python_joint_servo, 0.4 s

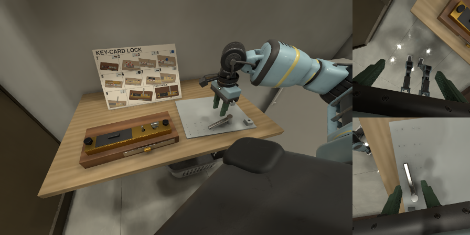R joints 137 87 -98 119 -87 98 -37, 393 -455 112, -1 -3 -100, 93 -37 0, 42. L joints 154 39 -89 113 -58 100 -104, 404 154 283, 0 0 -100, 0 -100 0, 110. Torso joints 345. Base. Head -40 43. Camera 197 -54 450, 55 -47 -69, -65 -76 0
right.servo_j([2.384, 1.525, -1.706, 2.074, -1.520, 1.705, -0.639])
right.gripper.move(0.042)
left.servo_j([2.683, 0.688, -1.553, 1.967, -1.017, 1.738, -1.809])
left.gripper.move(0.110)
torso.move(0.345)
base.move(0.000, 0.000, 0.000)
head.move(-0.707, 0.755)

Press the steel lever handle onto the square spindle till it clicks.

right.servo_j([2.318, 1.590, -1.715, 2.084, -1.705, 1.806, -0.711])
head.move(-0.706, 0.755)
